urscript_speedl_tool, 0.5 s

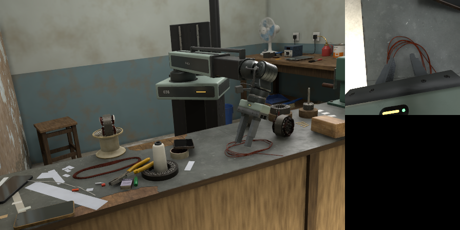R 218 418 1042, -36 91 -19, -48 0 88, 40. Camera 454, -2 28 96, 100 9 0

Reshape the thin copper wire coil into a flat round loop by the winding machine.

speedl(in_tool([0.023, 0.010, 0.009, 0.29, 0.02, -0.62]), a=5)
rq_move(163)
